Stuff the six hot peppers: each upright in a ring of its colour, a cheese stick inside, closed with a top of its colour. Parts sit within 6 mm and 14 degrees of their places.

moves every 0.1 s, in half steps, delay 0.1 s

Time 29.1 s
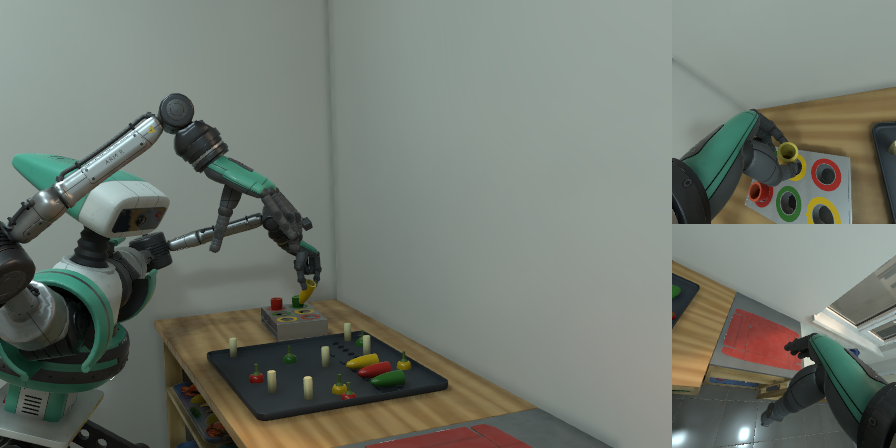C508 R465543551499600500600501502096t515488623i521606624m504606625r487607622l472604602e375543528 L477609789510599492438500422018t515478625i515433625m507457572r490460564l479461558e373582773

L500530500495502494500
L496534502
L491530506500500500500
L485520511
L479510515
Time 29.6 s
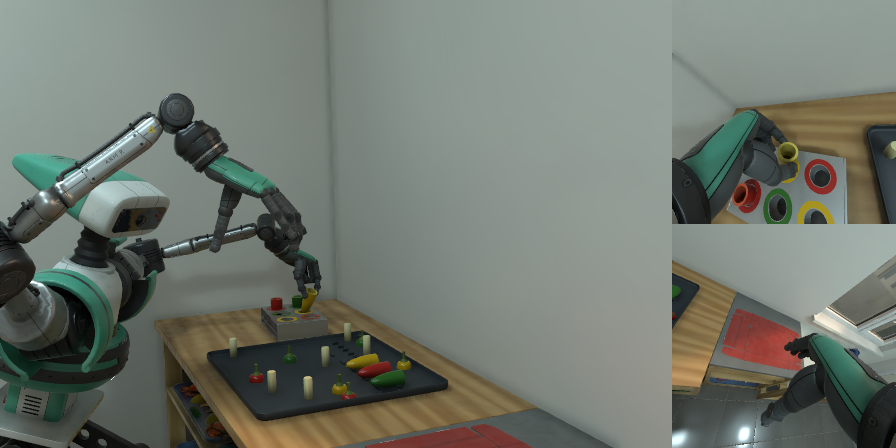C508 R465544551499600500600501502096t515488623i521606624m504606625r487607622l472604602e375543528 L476616790517598486437500422018t515478625i515433625m507457572r490460564l479461558e368586773

L474502518
L477504518
L487508511
L498514503i500501500
L502524497t500499500
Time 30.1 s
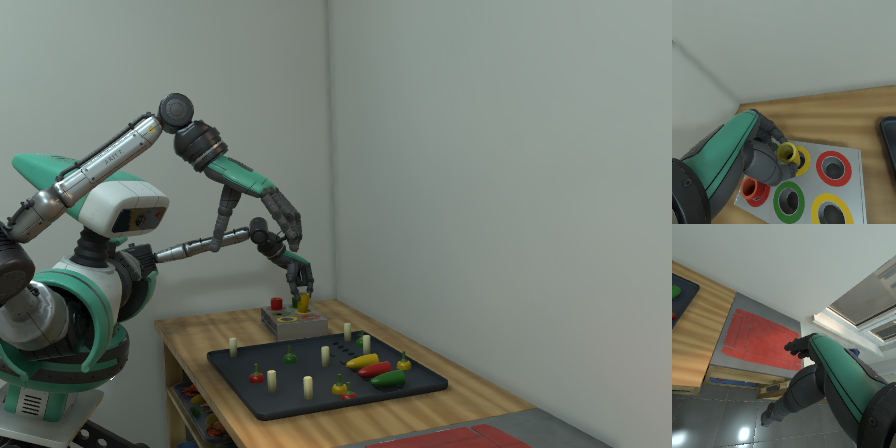C508 R465543551500600500600500502096t515488623i521606624m504606625r487607622l472604602e375543528 L472618793517598486438500422018t515478625i515433625m507457572r490460564l479461558e364589773

L502528497t500501500i500499500e498508499
L501520498t500502500i500499500e498510499
Lt500502500i500498500
Lt500503500i500497500
Lt500503500i500495500r500500501
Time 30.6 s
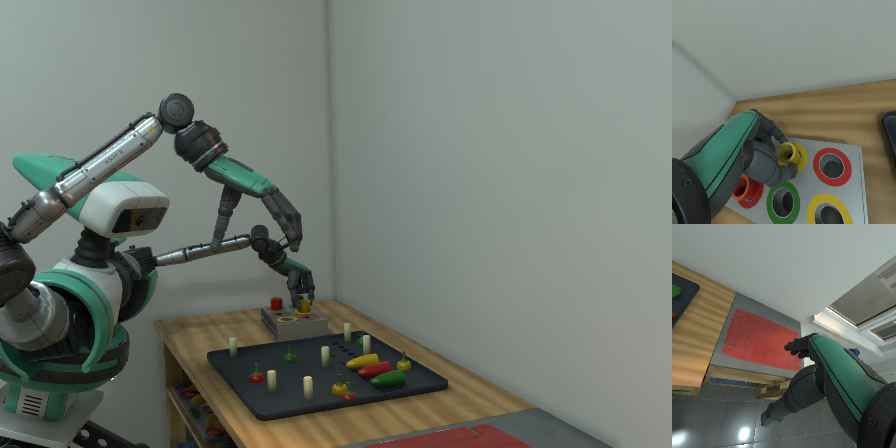C508 R465543551499600500600501502096t515488623i521606624m504606625r487607622l472604602e375543528 L472623793517598486438500422020t515479625i515432626m507457572r490460564l479461558e364590772

Lt500501500i500495500m500500501l500500501
L500500500
L500498500m500500502r500500501
L501486498
L504474491500504500500t501501500i500498500
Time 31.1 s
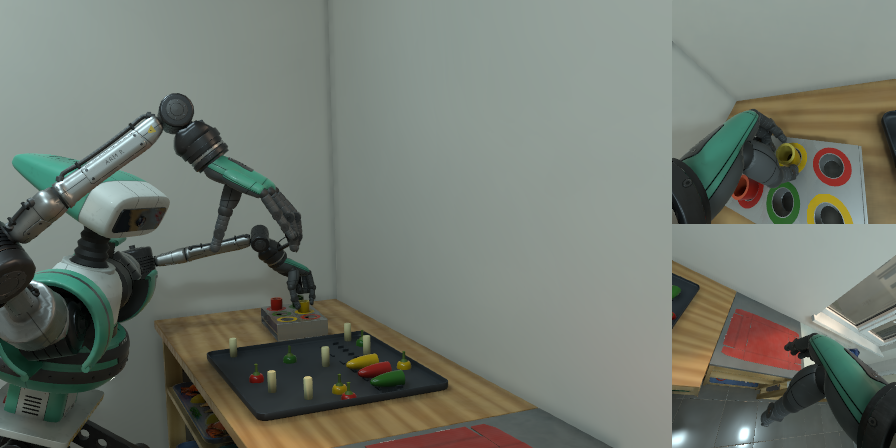C508 R465544551499600500600501502096t515488623i521606624m504606625r487607622l472604602e375543528 L472623793517598486438500422025t515481625i515426626m507457574r490460565l479461559e364590772

L514474463503514500500
L524482436503526500500t500501500
L534492416503534500500
L538496411504538501500
L538498411506538499500
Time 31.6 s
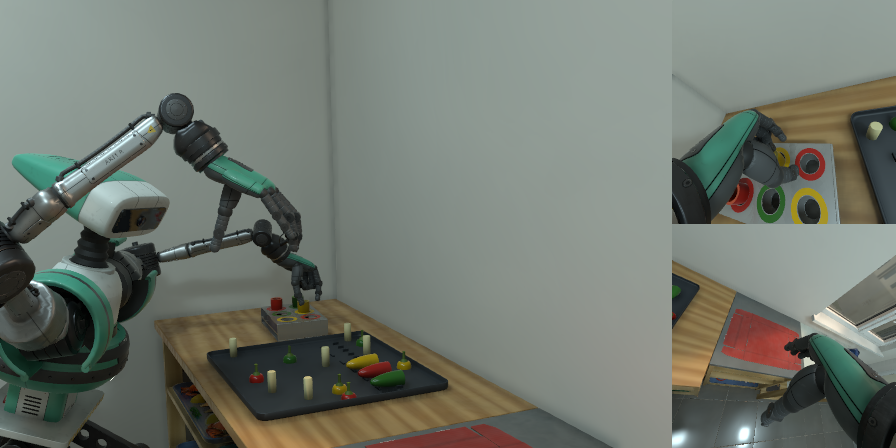C508 R465543551500600500600500502096t515488623i521606624m504606625r487607622l472604602e375543528 L477618782515598485426501432026t515482625i515424626m507457574r490460566l479461559e366588773

L536498413504540498500
L534500413504540498500
L534500416504540498500
L533500418504540498500
L533500420504540498500
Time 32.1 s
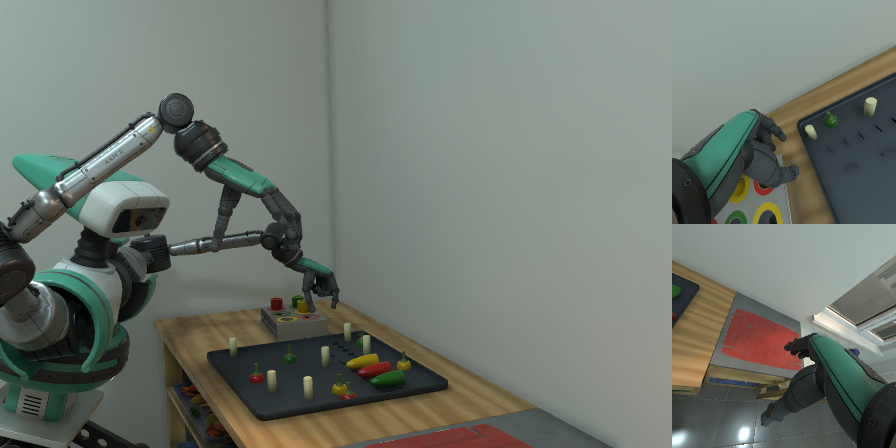C508 R465543551500600500600500502096t515488623i521606624m504606625r487607622l472604602e375543528 L486618760511598486408504462026t515482625i515424626m507457574r490460566l479461559e374582773

L532500422504538498500
L532500422504538498500e547472490
Re497498500 L532502422506538499500e548466485
Re504504498 L532502422506540499500
L531504424504540498500
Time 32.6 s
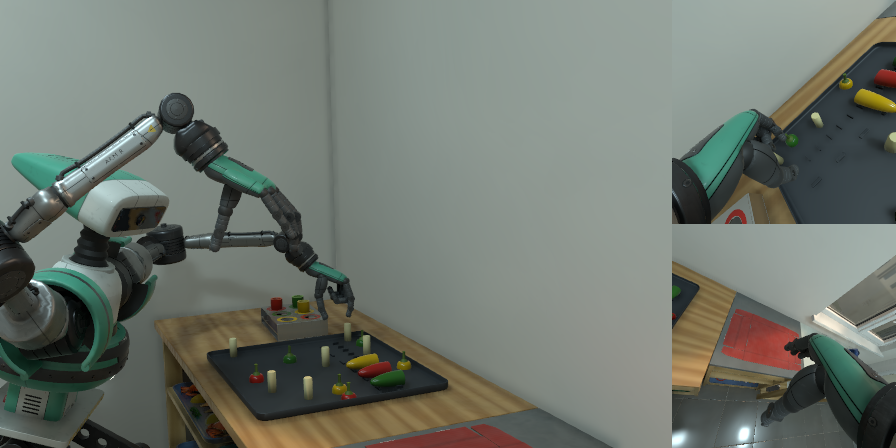C508 R465543551500600500600500502096t515488623i521606624m504606625r487607622l472604602e375543528 L495618739506599487400506496026t515482625i515424626m507457574r490460566l479461559e386575770

L531502424504540498500
L531502424504538498500
L529502422504538498500
L531502421504540498500e559486464
L532502422506540499500e561486460
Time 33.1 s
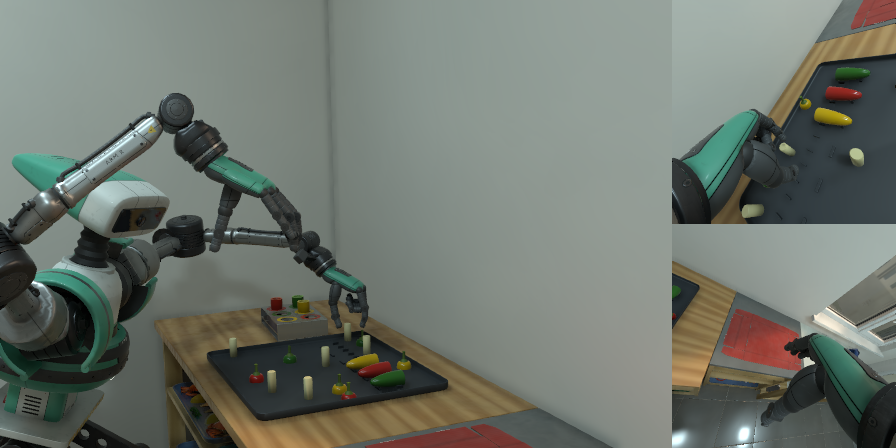C508 R465543551500600500600500502096t515488623i521606624m504606625r487607622l472604602e375544527 L503619720503599490405506530026t515482625i515424626m507457574r490460566l479461559e400570765

L533502420506540499500e562490456
L532504419504538498500e564498453
L532504419504538498500
L532504419504538498500
L534504416504540498500
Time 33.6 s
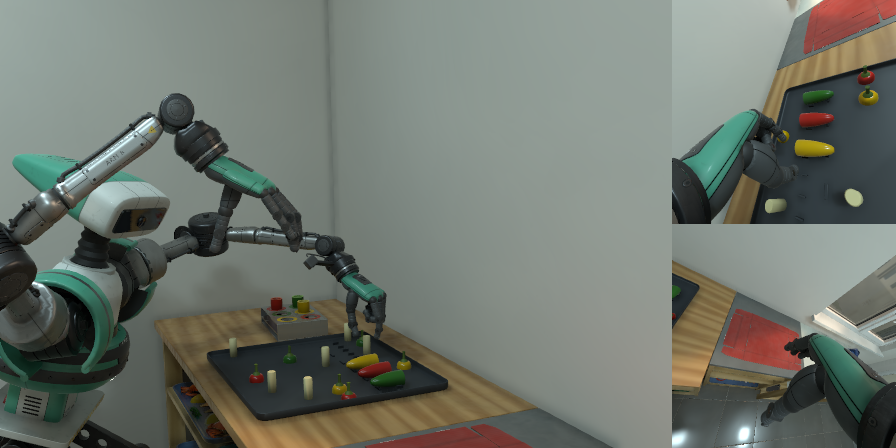C508 R465544551499600500600501502096t515488623i521606624m504606625r487607622l472604602e376544527 L511621700501600494421504561026t515482625i515424626m507457574r490460566l479461559e416568753

L535504414506540499500
L536506410506540499500e561514413
L536504410504538498500e558514404
L534504416504534498500e549516399
L529504427504530498500
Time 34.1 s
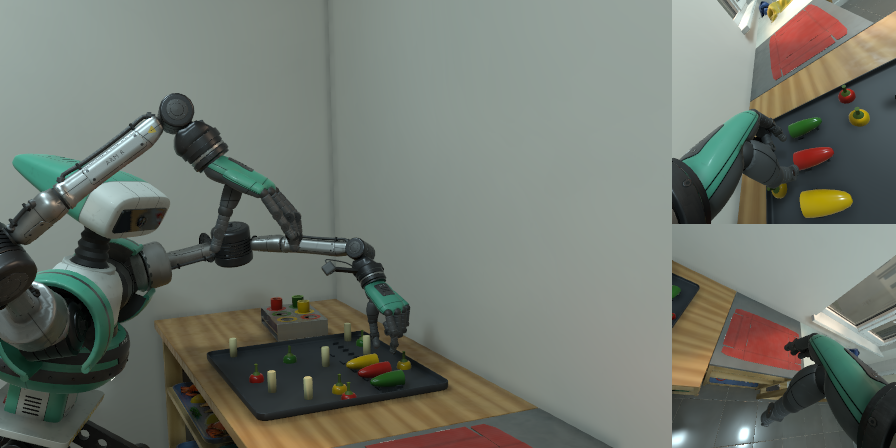C508 R465544551500600500600500502096t515488623i521606624m504606625r487607622l472604602e375544528 L520622678500600498447502585026t515482625i515424626m507457574r490460566l479461559e433572733

L522504447504522498500
L513502465501514498500
L506500485
hold
hold
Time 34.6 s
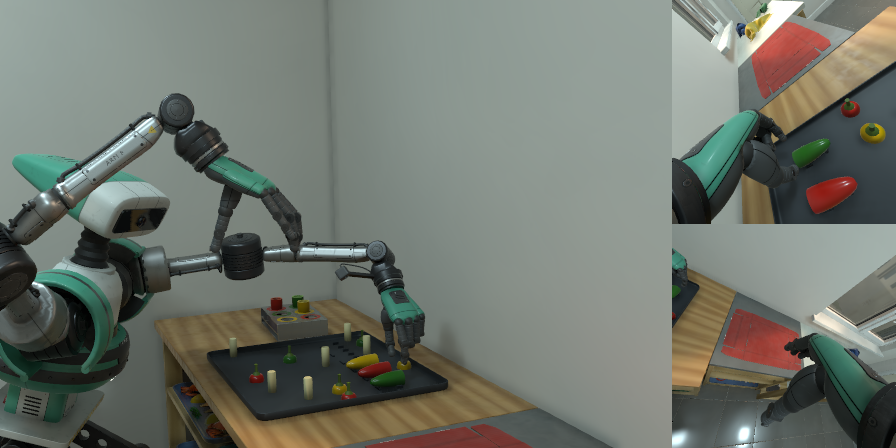C508 R465544551499600500600501502096t515488623i521606624m504606625r487607622l472604602e375544527 L525623665500600500463500593026t515482625i515424626m507457574r490460566l479461559e440576715

L500498500
hold
hold
hold
L499514502
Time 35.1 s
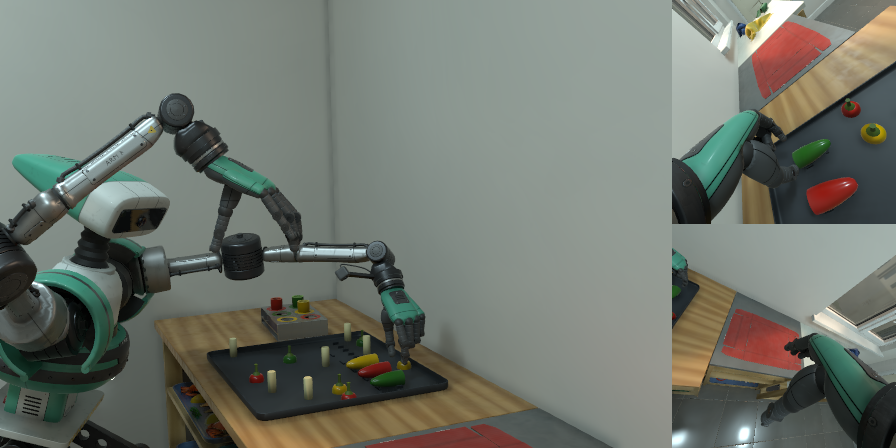C508 R465544551499600500600501502096t515488623i521606624m504606625r487607622l472604602e375544527 L526623665500600500463500593026t515482625i515424626m507457574r490460566l479461559e440576715

L499532502502502501500
L499546502
L500548500t500496500i500503500
L499540502t500493500i500505500
L499528502i500505500
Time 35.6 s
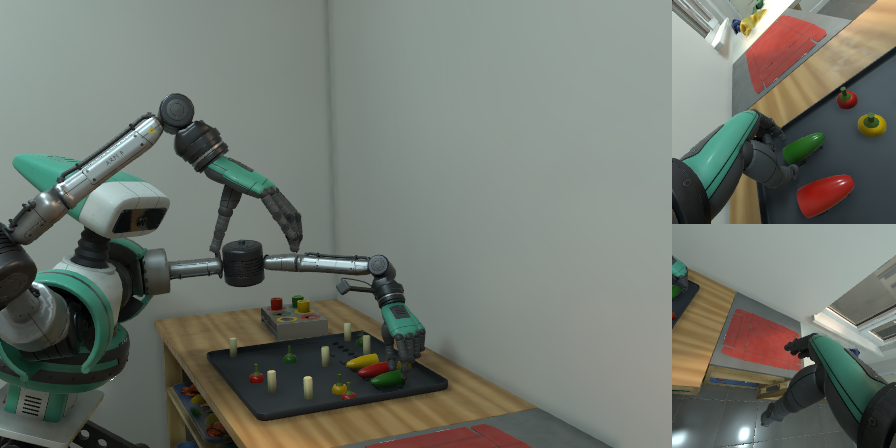C508 R465544551499600500600501502096t515488623i521606624m504606625r487607622l472604602e375544527 L525632666500600500464499593024t515480625i515426626m507457574r490460566l479461559e440580715

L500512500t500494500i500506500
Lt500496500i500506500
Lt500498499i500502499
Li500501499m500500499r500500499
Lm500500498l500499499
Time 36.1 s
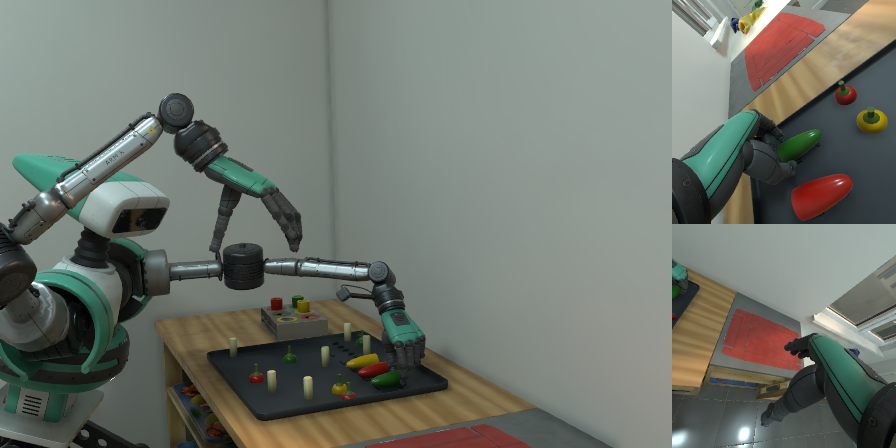C508 R465544551500600500600500502096t515488623i521606624m504606625r487607622l472604602e375544527 L525635666500600500464500593016t515475625i515430625m507457574r490460566l479461559e440582715

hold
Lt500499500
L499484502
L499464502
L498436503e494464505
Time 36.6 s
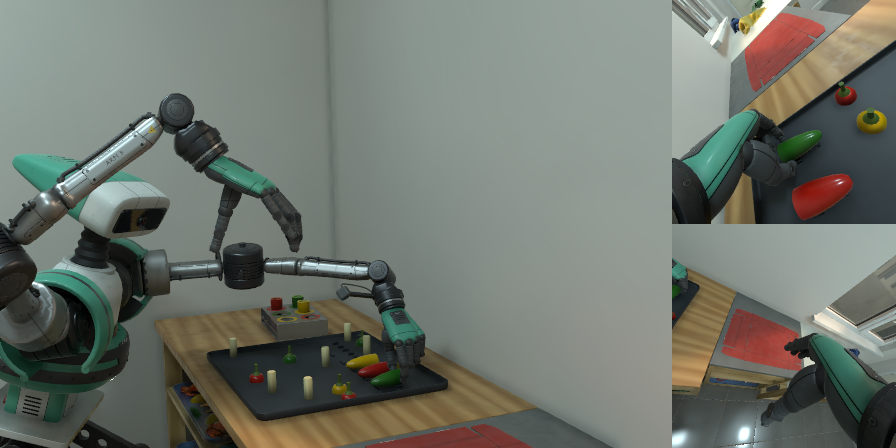C508 R465544551499600500600501502096t515488623i521606624m504606625r487607622l472604602e375544527 L525633666500600500463500593017t515475624i515430625m507457573r490460565l479460558e440582715

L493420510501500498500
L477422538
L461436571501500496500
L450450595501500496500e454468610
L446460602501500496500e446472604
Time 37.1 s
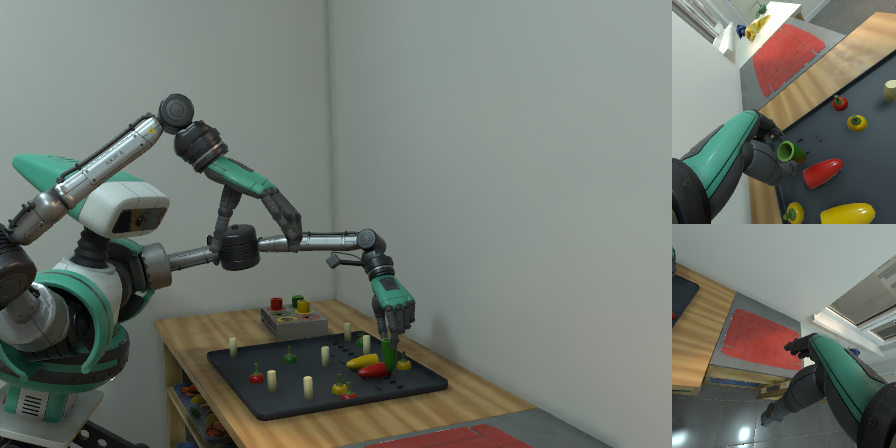C508 R465544550499600500600501502096t515488623i521606624m504606625r487607622l472604602e375544527 L520616675503600501463500593017t515475624i515430625m507457573r490460565l479460558e436572725

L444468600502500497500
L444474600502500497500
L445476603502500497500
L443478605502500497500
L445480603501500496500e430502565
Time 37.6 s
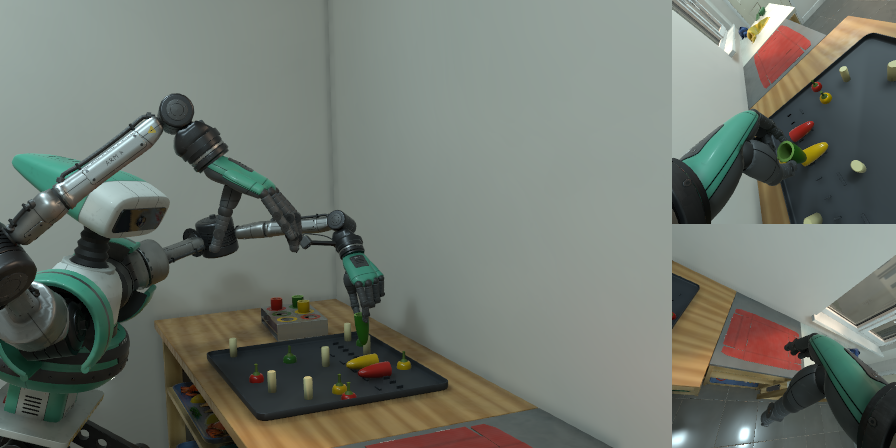C508 R465544551499600500600501502096t515488623i521606624m504606625r487607622l472604602e375544527 L506608701507600503463500593017t515475624i515430625m507457573r490460565l479460558e421569749

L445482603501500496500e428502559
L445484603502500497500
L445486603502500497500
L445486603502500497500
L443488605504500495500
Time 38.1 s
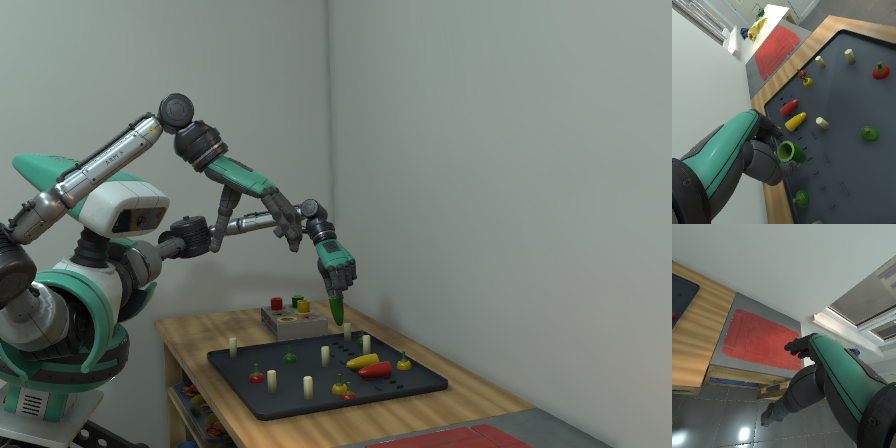C508 R465544551499600500600501502096t515488623i521606624m504606625r487607622l472604602e375544527 L492604726511599504463500593017t515475624i515430625m507457573r490460565l479460558e402571764

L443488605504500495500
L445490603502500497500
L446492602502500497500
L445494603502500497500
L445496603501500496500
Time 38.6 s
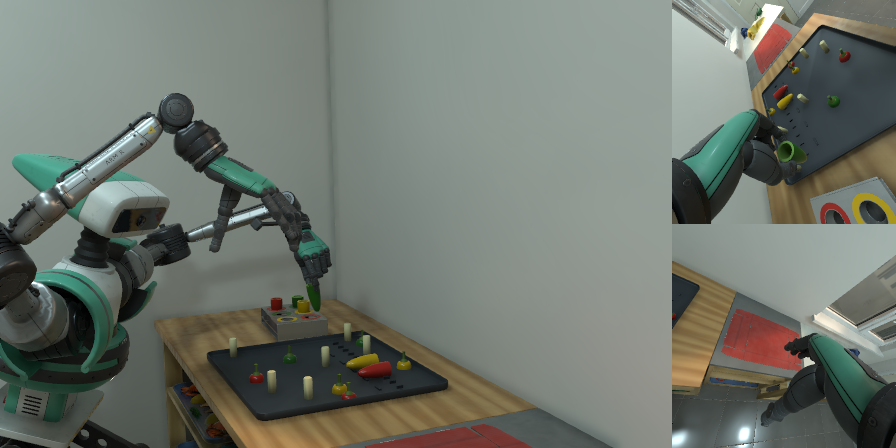C508 R465544551499600500600501502096t515488623i521606624m504606625r487607622l472604602e375544527 L478602753516599506463500593017t515475624i515430625m507457573r490460565l479460558e386576771

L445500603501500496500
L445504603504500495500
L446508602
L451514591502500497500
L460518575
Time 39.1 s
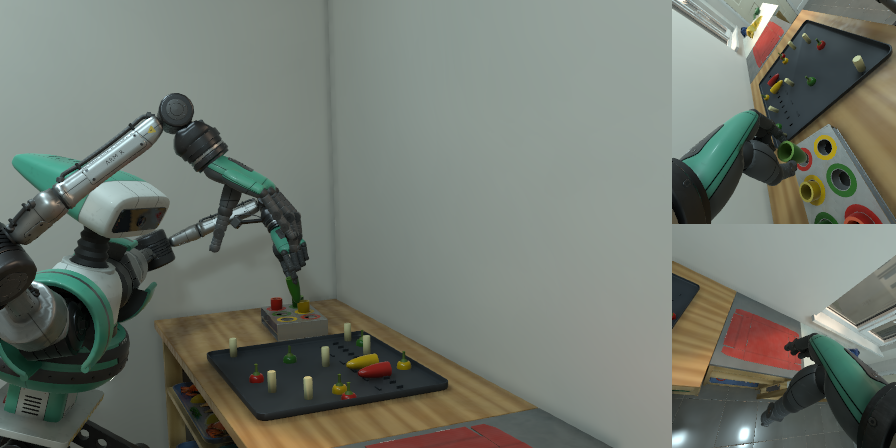C508 R465543551500600500600500502096t515488623i521606624m504606625r487607622l472604602e375544527 L463603779520598508463500593017t515475624i515430625m507457573r490460565l479460558e375580773

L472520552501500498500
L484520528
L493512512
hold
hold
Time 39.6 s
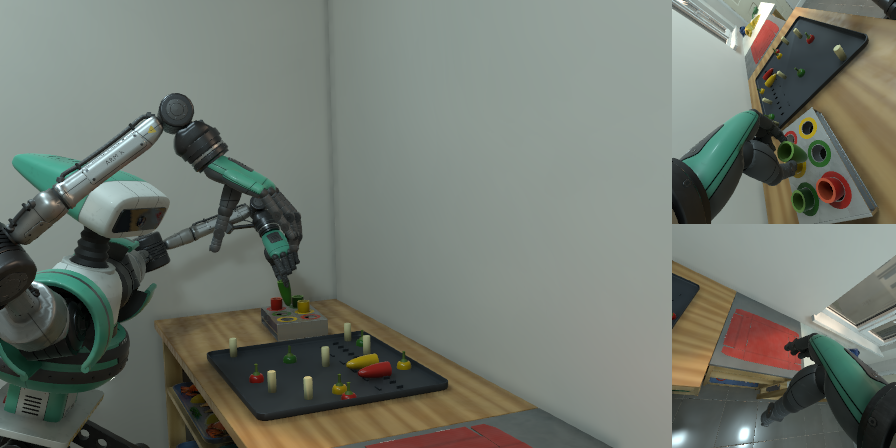C508 R465544551499600500600501502096t515488623i521606624m504606625r487607622l472604602e375544527 L458607789521597508463501593017t515475624i515430625m507457573r490460565l479460558e372582773

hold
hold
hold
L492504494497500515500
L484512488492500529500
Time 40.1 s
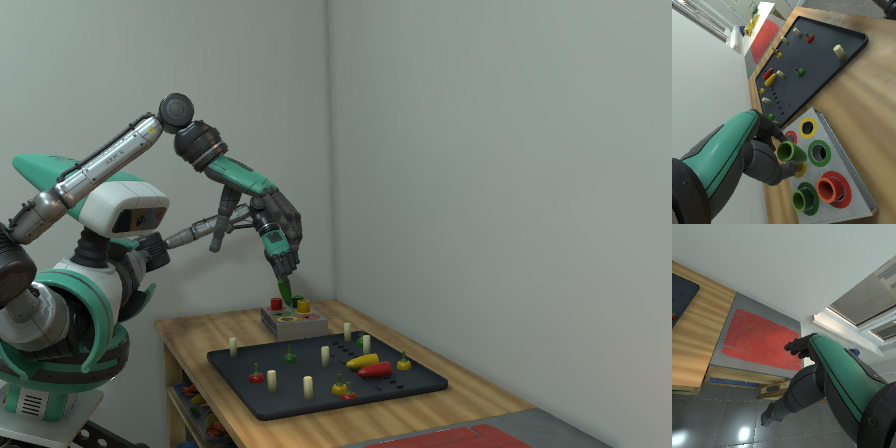C508 R465543551500600500600500502096t515488623i521606624m504606625r487607622l472604602e375544527 L458607788520598508463500593017t515475624i515430625m507457573r490460565l479460558e372582773

L487522491492500524500
L495530496
L502534504
L505536506
L506536505
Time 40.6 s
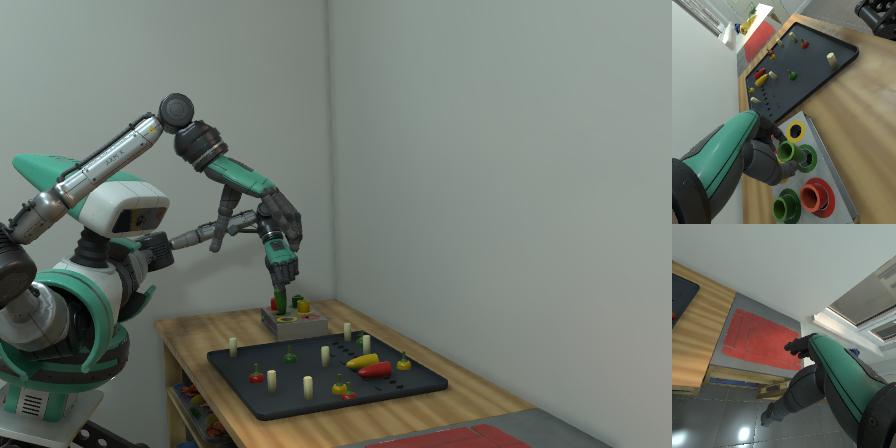C508 R465543551500600500600500502096t515488623i521606624m504606625r487607622l472604602e375544527 L456614787507600504463499593017t515475624i515430625m507457573r490460565l479460558e375581773

L502536501i500501500
L500532500t500499500i500501500
L500526500t500501500i500499500
L500516500t500502500
Lt500503500i500498500
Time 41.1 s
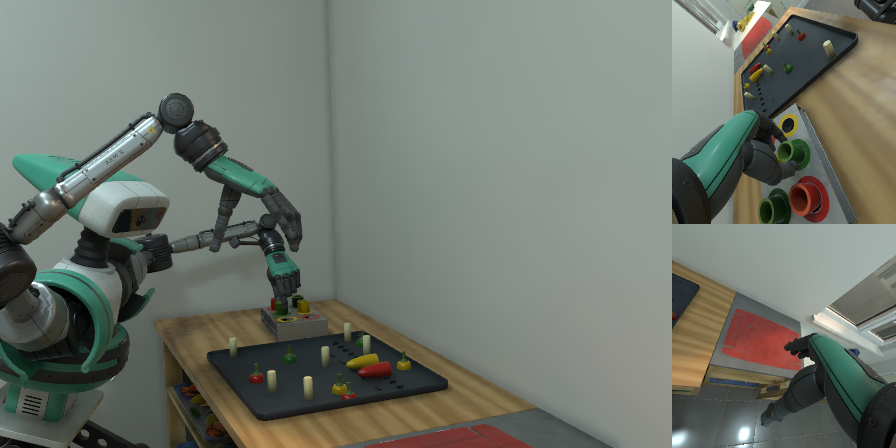C508 R465543551500600500600500502096t515488623i521606624m504606625r487607622l472604602e375544527 L457622787507600504463499593018t515476624i515429625m507457573r490460565l479460558e374582773

Lt500503500i500497500
Lt500503500i500498500m500500501r500500501l500500501
hold
hold
Lm500500501
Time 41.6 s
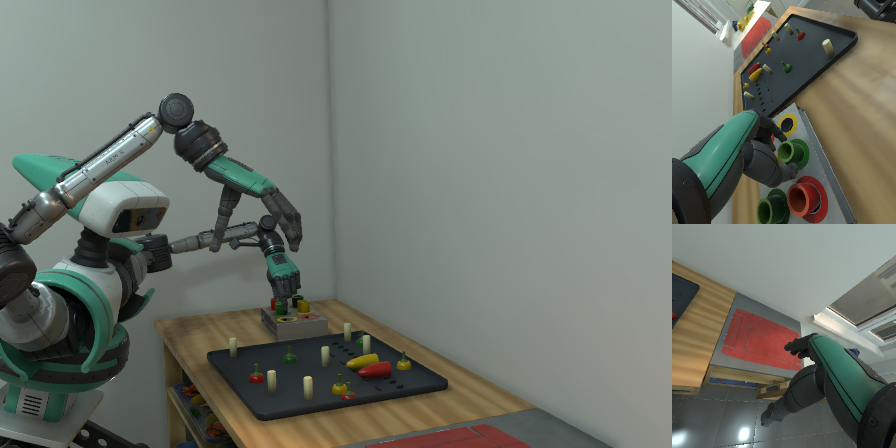C508 R465543551500600500600500502096t515488623i521606624m504606625r487607622l472604602e375544527 L457622787508600504463499593022t515479624i515427625m507457573r490460565l478460559e374582773

Li500499500
hold
hold
hold
hold
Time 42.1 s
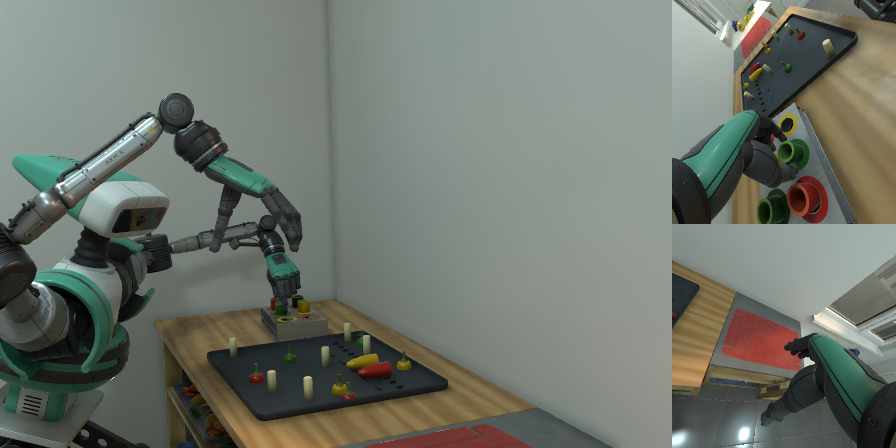C508 R465543551499600500600501502096t515488623i521606624m504606625r487607622l472604602e375544527 L457622787508600504463499593023t515480624i515426625m507457574r490460566l478460559e374582773

L500484500
L502468497t500502500i500498500
L511454481
L522450459
L538464431499500502500
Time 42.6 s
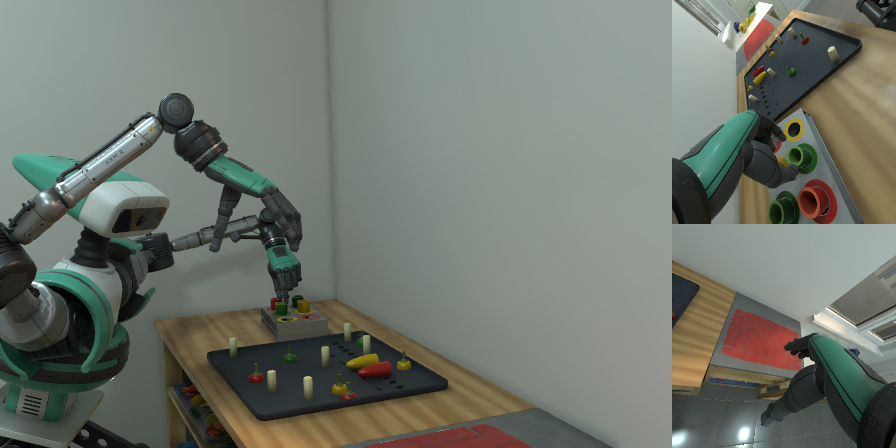C508 R465543551500600500600500502096t515488623i521606624m504606625r487607622l472604602e375544527 L458616785508600504463499593026t515481624i515424625m507457574r490460566l478460559e375582773

L552482409
L559496399
L559500399499500502500
L556504400
L557508398499500502500e544490490
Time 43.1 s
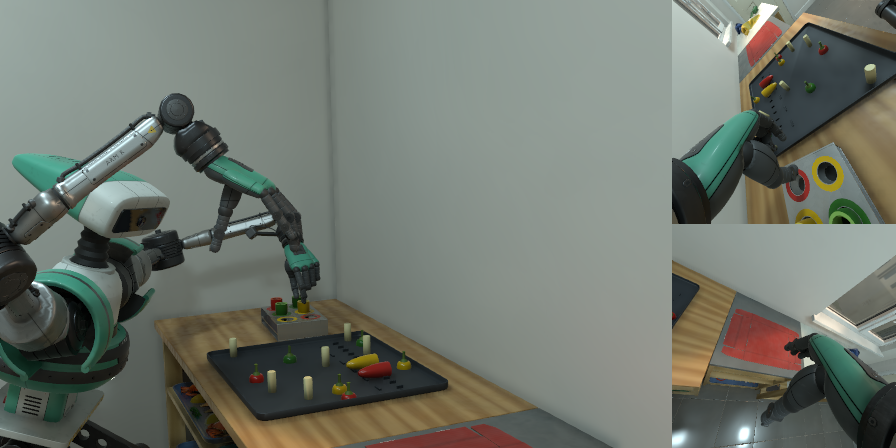C508 R465544551499600500600501502096t515488623i521606624m504606625r487607622l472604602e375544527 L472612762506600503463499593026t515482624i515424625m507457574r490460566l478460559e382580772

L559508399499500502500e548486485
L559508399497500500500e556488481
L556510400497500500500e560490479
L556512400499500502500e559490474
L556512402499500502500e565492468
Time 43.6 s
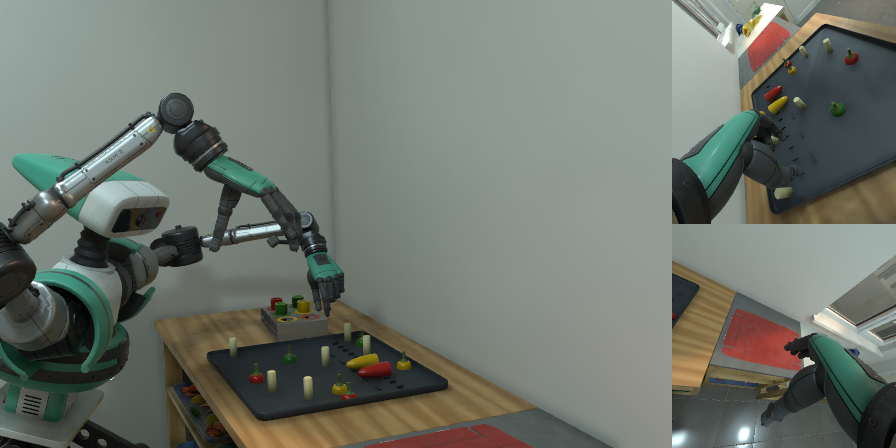C508 R465544551500600500600500502096t515488623i521606624m504606625r487607622l472604602e375543527 L487615736504600502463500593026t515482624i515424625m507457574r490460566l478460559e395577768

L558510401e563494464
L555514401499500502500e565494458
L558512401e568494451
L558512401499500502500e571496443
L558512401e568498438
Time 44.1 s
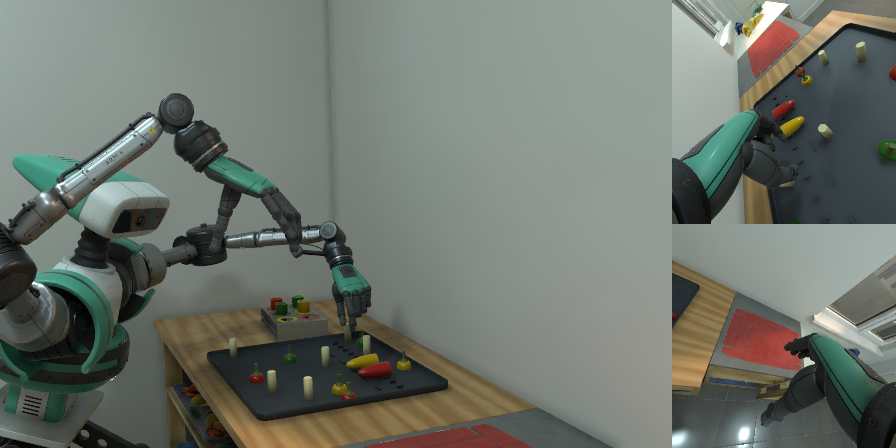C508 R465543551500600500600500502096t515488623i521606624m504606625r487607622l472604602e375544528 L502618711502600501463499593026t515482624i515424625m507457574r490460566l478460559e413575758

L556514400e564502433
L556512402498500499500e561502426
L550512411497500500500e554506426
L543510425e546504430
L532508446
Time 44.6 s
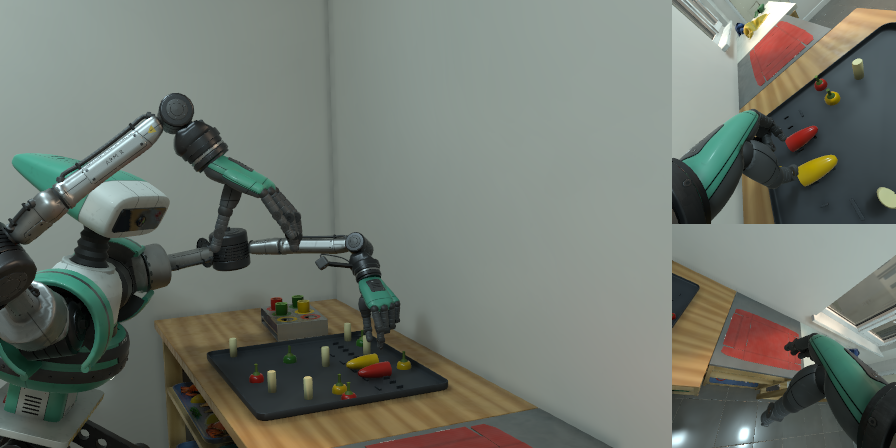C508 R465544551500600500600500502096t515488623i521606624m504606625r487607622l472604602e375543527 L516622687500600500463500593026t515482624i515424625m507457574r490460566l478460559e429576740

L520502465
L509500484
hold
hold
hold
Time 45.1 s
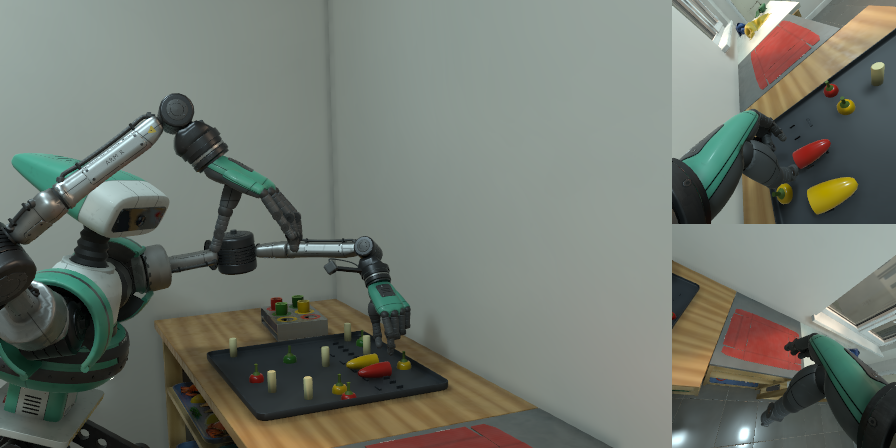C508 R465544551499600500600501502096t515488623i521606624m504606625r487607622l472604602e375543527 L519622681501600500463500593026t515482624i515424625m507457574r490460566l478460559e434576731

hold
L499516502502500501500
L499532502
L499548502
L499550502t501497500i500502500
L499542502t501494500i500508500
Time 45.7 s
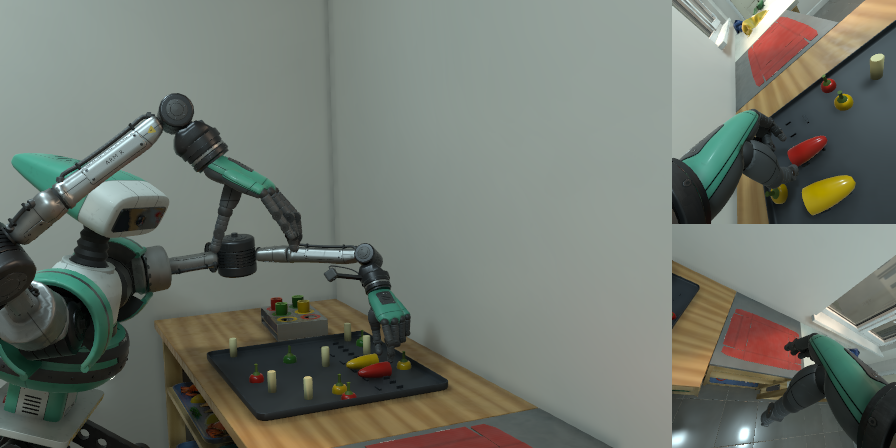C508 R465544551499600500600501502096t515488623i521606624m504606625r487607622l472604602e375543527 L519628681500600501463500593026t515482624i515424625m507457574r490460566l478460559e434579732

L500530500i500510500
L500514500t500495500i500505500
Lt500496500i500504500
Lt500499500i500501500
Lm500500499r500500499l501500499
